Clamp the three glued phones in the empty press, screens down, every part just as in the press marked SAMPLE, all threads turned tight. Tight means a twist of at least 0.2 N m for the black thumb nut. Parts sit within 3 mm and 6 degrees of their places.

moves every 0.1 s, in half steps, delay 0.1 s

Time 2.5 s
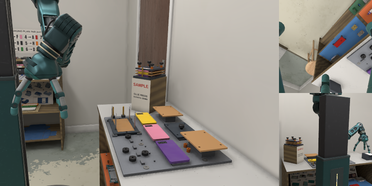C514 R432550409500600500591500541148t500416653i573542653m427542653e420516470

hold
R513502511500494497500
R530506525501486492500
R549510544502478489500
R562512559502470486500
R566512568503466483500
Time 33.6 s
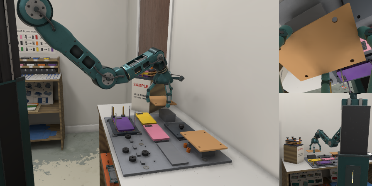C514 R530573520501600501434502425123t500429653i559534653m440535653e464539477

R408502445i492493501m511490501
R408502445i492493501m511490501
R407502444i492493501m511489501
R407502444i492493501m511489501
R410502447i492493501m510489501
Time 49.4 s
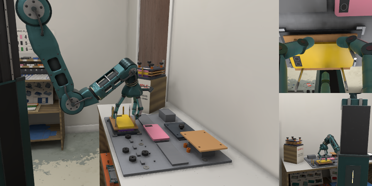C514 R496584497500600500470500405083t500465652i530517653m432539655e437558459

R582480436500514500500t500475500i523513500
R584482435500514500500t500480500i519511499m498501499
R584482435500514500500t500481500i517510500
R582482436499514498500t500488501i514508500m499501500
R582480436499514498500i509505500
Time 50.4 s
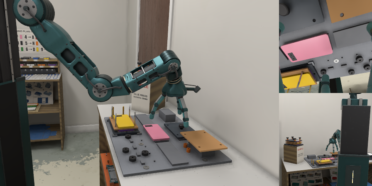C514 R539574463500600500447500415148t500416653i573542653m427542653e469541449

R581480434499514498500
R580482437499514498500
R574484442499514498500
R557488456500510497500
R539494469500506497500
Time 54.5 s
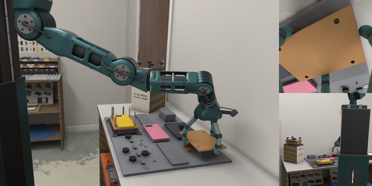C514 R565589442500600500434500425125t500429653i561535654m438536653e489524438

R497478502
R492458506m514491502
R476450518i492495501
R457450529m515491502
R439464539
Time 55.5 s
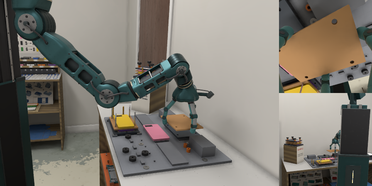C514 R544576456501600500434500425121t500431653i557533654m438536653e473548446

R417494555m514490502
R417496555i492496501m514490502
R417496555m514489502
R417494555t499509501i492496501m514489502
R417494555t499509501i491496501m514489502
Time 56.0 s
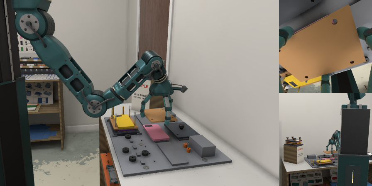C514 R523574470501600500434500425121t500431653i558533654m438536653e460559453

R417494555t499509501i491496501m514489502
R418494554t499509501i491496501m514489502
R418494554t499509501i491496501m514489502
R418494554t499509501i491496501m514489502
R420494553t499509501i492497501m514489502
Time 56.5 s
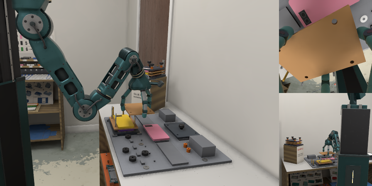C514 R501573485501600500434500425121t500431653i557533654m438536653e448566460

R434502543t499510501i492497501m514488502
R457514526t499510501i492497501m514488502
R479516512t499510500i492497500m514488501
R494510505t499510500i492497500m514488501
Rt499509501i492497501m513489502
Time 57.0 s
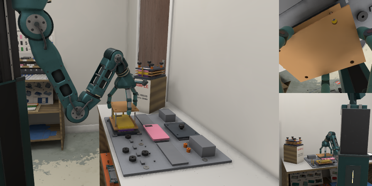C514 R486574494500600500434500425121t500431653i558533654m438536653e439569463

R500500500t499510501i492497501m512489502
Rt499510501i492497501m513489502
R500504500t499510501i492497501m514488502
R500510497t499510501i492498501m514488502
R500516497500502500500t499510501i493498501m514488502
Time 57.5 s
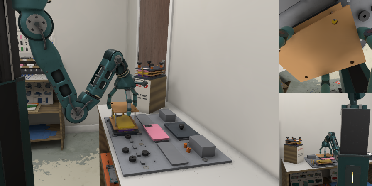C514 R486575495500600500434500425121t500431653i558533654m438536653e438569463

R500520500t499510501i493498501m513488502
R500530500t499510501i493498501m513488502
R500540500t499510501i493498501m513488502
R500544500t499510501i493498501m513488502
R500544500t499510501i493498501m513488502
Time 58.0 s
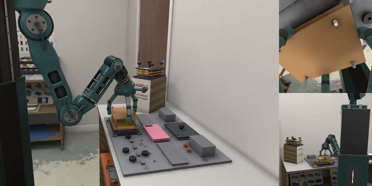C514 R486583494500600500433500426122t500431653i558533654m438536653e433571460

R500536500t499510501i493498501m513488502
R499526498t499510501i493498501m513488502
R500514500t499510501i493498501m513488502
R500506500t499510501i493498501m513488502
Rt499510501i493499501m513488502
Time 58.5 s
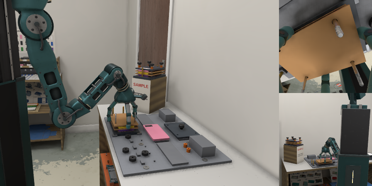C514 R486590494500600500433500426122t500431653i558533654m438536653e428572457

R500500500t499510501i493499501m513487502
Rt499509501i493499501m513489502
Rt499504500i497499500m506494501
Rt500499500i501500500m499500500
hold
Rt500499500i502501500m499501500
Rt500498500i502501500m499501500
Rt500497500i503502500m497502500
Rt500494500i505503500m496503500
Rt500496500i505503499m497502500
Rm500500499
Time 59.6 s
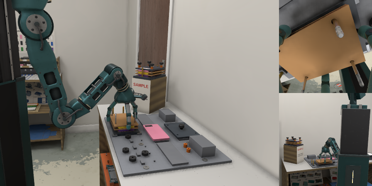C514 R486590494500600500433500426132t500425653i562536654m433538653e428572457

Ri502501499m501499500
R500486500
R500466500
R500454500
R500454500i501500500
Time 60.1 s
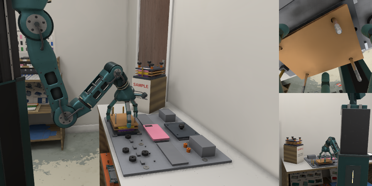C514 R486587494500600500433500426137t500423653i566538653m433539652e429572458

R500466500
R500484500
hold
hold
R500498500
R500490500e500490500
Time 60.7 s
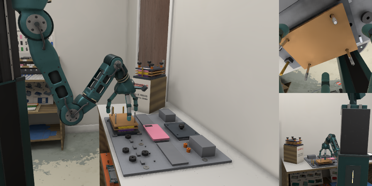C514 R486580494500600500433500426137t500423653i567538653m433538653e434571461

R500474500e500474500
R500458500e503460500
R500448500e507454503
R500450500e505454504
R500454500e503456500
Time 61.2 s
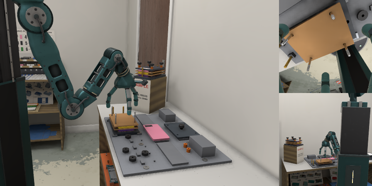C514 R486572494500600500433500426137t500423653i567538653m433538653e435563461

R500458500e500458500
R500458500e500458500
R500460500e500458500
R500464500e496460498
R500478500e491468494
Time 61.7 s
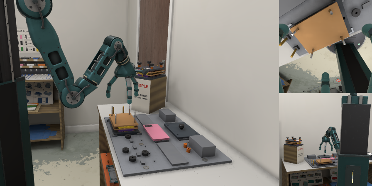C514 R486560494500600500433500426137t500423653i567538653m433538653e435552461

hold
hold
hold
hold
R500498500
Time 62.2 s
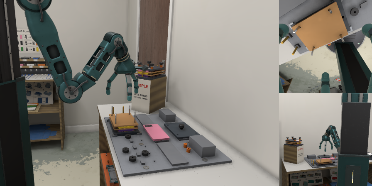C514 R486558494500600500433500426137t500423653i567538653m433538653e434548461

R499502508500496500500t500505500i496498500m504498500
R497512530500490500500t500511500i492495500m509495500
R493524555500480500500t500511500i490494500m510494500
R492536577500472500500t500508500i491495500m510494500
R490542591500468500500t500505500i490494500m510494500
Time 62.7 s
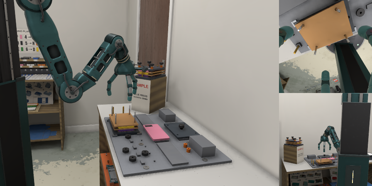C514 R486560500500600500439500421120t500433653i559534653m441534653e434548462

R488546600502466499500t500504500i490494500m510494500
R488546600502466499500t500505500i490494500m510494500
R489544594503466500500t500507500i490494500m510494500
R491542580503472500500t500508500i490494500m510494500
R494540554503482500500t500509500i490494500m510494500
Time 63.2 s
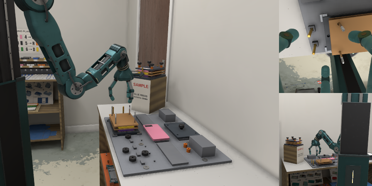C514 R483572525500600499465499406092t500441653i545526653m456526653e434546470

R497532527502490499500t500509500i489494500m510494500
R499516508t500510500i489494500m510494500
Rt500512500i489494500m511494500
Rt500512500i489494500m511494500
Rt500512500i489493500m511494500
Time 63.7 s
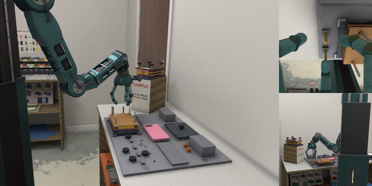C514 R482579533500600499474500403058t500456653i529517653m470517653e434545472

Rt500513500i495497500m505497500
Rt500513500i494497500m505497500
Rt500510500i498499500m501499500
Rt500505498i490494496m510494497
Rt500502500i499499500m502499500
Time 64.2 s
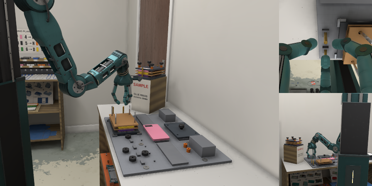C514 R482579533500600500474500403029t500475653i519511653m480511653e434545472

Rt500504499i496498498m504498498
Rt500510497i491495495m508495495
Rt500502501i502501501m498501501
Rt500499501
Rt500496502
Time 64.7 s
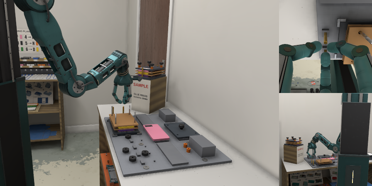C514 R482579533500600500474500403011t500484651i511506649m489507649e434545472

hold
hold
R503520500
R503538500503500500500
R503540500
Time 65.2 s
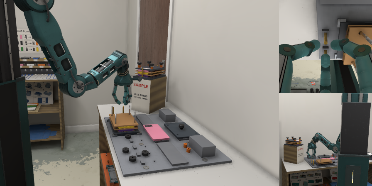C514 R482580533500600500474500403023t500480652i517510653m483510653e434546472

R502530499
R500518500
hold
R500500500
hold
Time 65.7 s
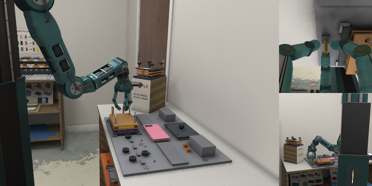C514 R483587533500600501474501403023t500480652i517510653m483510653e433546470

Rt500503500i497498500m503498500
Rt500505500i495497500m505497500
Rt500505500
Rt500505500i495497500m505497500
Rt500505500i495497500m505497500
Rt500505500i495497500m505497500
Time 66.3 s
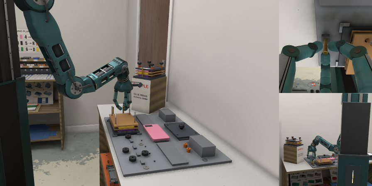C514 R483587533500600501474501403010t500486653i512507653m488507653e433546470

Rt500505500i495497500m505497500
Rt500501499i497499498m502499498
Rt500505497i492496495m507496495
Rt500509495i488493492m512493492
R500498500t500511494i486492491m514492491
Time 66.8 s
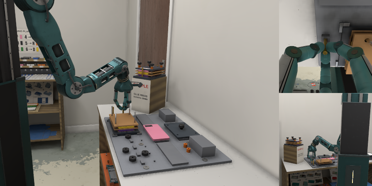C514 R483587533500600501474501403004t500489652i508505653m491505652e433546470

R500486500
R500472500
R500460497
R502452489
R506448464
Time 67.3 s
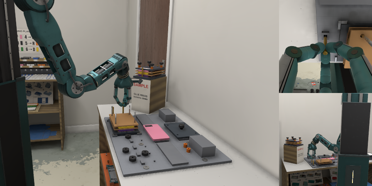C514 R483580532500600501474501403003t500490652i508505652m492505652e434546471

R510452436
R511472413
R513490402
R514500396
R515500398
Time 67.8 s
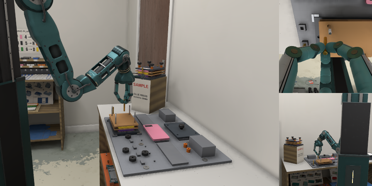C514 R485572512500600502474502403003t500490652i508505652m492505652e433548464

R516502399
R514502401
R513502402
R511502410
R510506431
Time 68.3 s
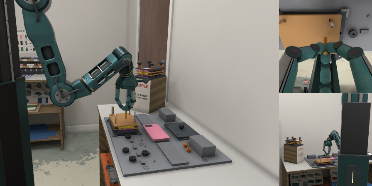C514 R489573486500600502474502403003t500490652i508505652m492505652e430550455

R507510458
R503508480
R501504494
hold
hold
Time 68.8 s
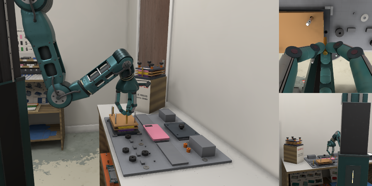C514 R490574478500600501474501403003t500490652i508505652m492505652e429550452

R502506499
R502514499
R502524499
R500528500
R499532498
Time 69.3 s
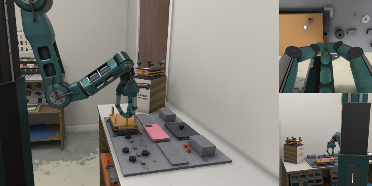C514 R490578478500600501474501403003t500490652i508505652m492505652e428550452

R499528498
R500516500
R500506500
hold
hold
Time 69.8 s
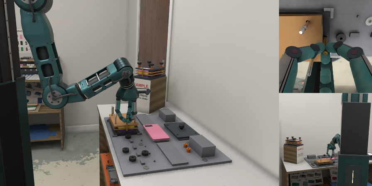C514 R490583478500600501474501403003t500490652i508505652m492505652e426551451

R500502500
R498506501
R498510501
R500512500
R500514500
R500514500
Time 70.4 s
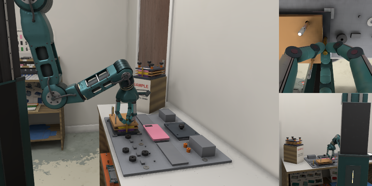C514 R490585478500600501474501403003t500490652i508505652m492505652e425551451

hold
R500502500
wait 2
Rt500505497i493496496m506496496
Rt500499500i499500500m501500500
Ri501500500m499500500
Rt500499500i502501500m499501500
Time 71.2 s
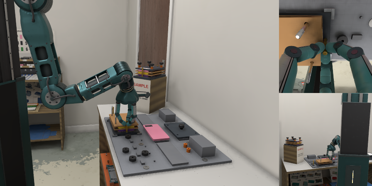C514 R490586478500600501474501403005t500489652i509505653m491505652e424551451

Rt500498500m498501500
R500502500t500497500i502501500m498501500
Rt500492500i508504500m493504500
hold
hold
hold
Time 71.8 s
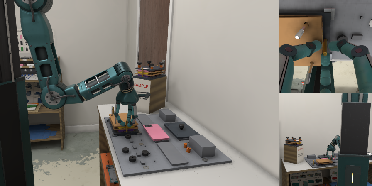C514 R490587478500600501474501403019t500481652i515509652m485509652e424551451

R500486500
R500464503
R493444517
R483434542
R470446568
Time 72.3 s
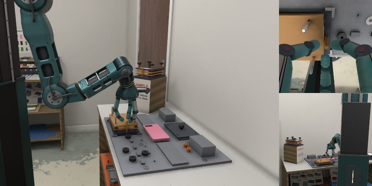C514 R490580479500600501474501403024t500480652i518510652m483510652e426551452

R464470590
R460490601
R458498602500500500500
R458500602
R458500602500502500500
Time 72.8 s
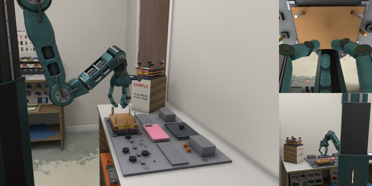C514 R480572502500600500474500403024t500480652i518510652m483510652e427550458

R458504599
R460510595
R469520577
R482532543
R492532516
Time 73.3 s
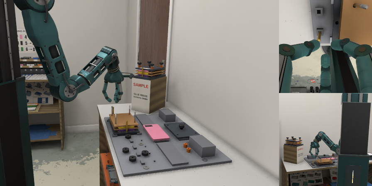C514 R470575527500600499473499404024t500480652i518510652m483510652e427549467

hold
hold
R502500499
hold
R500510500
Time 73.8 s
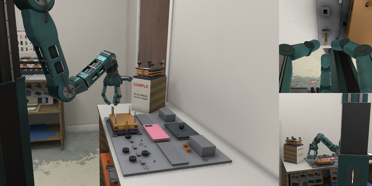C514 R469579529500600500473500404024t500480652i518510652m483510652e426549466

R502528499500498500500
R502538499
R502536499
R500524500
hold
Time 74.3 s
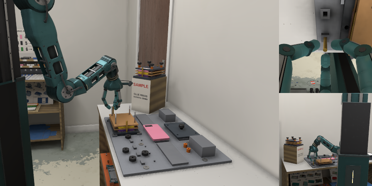C514 R470585529500600500474500403024t500480652i518510652m483510652e425549465

R500502500
hold
hold
Rt500504500i496497500m504498500
hold
Rt500504500i496497500m504498500
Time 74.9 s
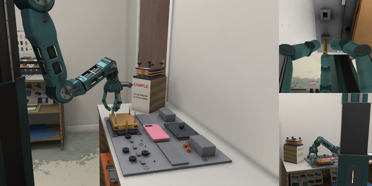C514 R470587529500600500474500403020t500481652i516509653m484509652e424550464

Rt500504500i495497500m504497500
Rt500504500i495497500m504498500
Rt500504500i495497500m504497500
Rt500504500i495497500m505497500
Rt500504500i495497500m505497500
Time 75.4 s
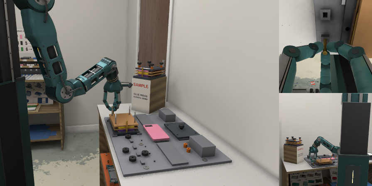C514 R470587529500600500474500403007t500488652i509505653m490506653e424550464

Rt500501499i497498498m503499498
Rt500505497i492495495m507496495
Rt500509495i487493491m512493491
Rt500511494i486492490m514492491
R500492500t500510495i487492491
R500480500i488493492m512493492
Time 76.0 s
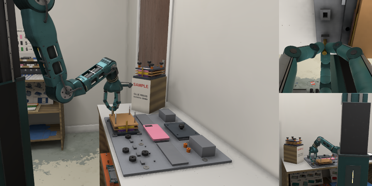C514 R470587529500600500474500403003t500489652i507504652m492505652e424550464

R503468498
R510460490
R524458478
R539458462
R543466457
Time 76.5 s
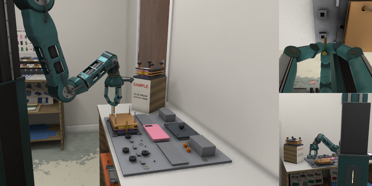C514 R472579527500600500474500403003t500489652i507504652m492505652e427549466

R535480467
R520494480
R509500491
hold
hold
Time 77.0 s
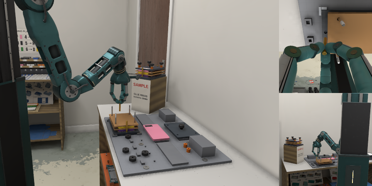C514 R479574520500600500474500403003t500489652i507504652m492505652e430548465

R499504498503500498500
R499512496508500497500t500510495m512492493
R499524496
R500530497m512492493
R500532500502500499500m512492493
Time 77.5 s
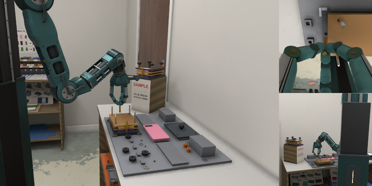C514 R479577519501600503474504403003t500489652i507504652m492505652e428549463

R500530500t500507496i493495495m508494495
R500518500i493495495m508494495
Ri492495495m508494495
Rt500507497i492494495m508494495
Ri492494495m508493495
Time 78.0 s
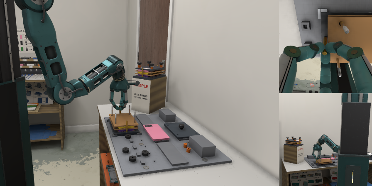C514 R479582519502600504474504404003t500489652i508504652m492505652e426550461

R500500500i492494495m508493495
R499504498t500508496i491494495m508493495
R498508497i491494495m509493495
R498510497i491493494m509493494
R499512498t500509496i491493494m509492494
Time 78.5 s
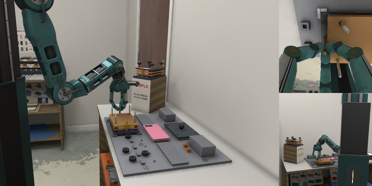C514 R479583519502600504474504404003t500489652i507504652m491505652e425550461

R500514500i490493494m510492494
R500514500i490493494m510492494
R500510500t500509495i490493493m510492493
Ri490492493m510491493
Rt500510495i489492493m511491493
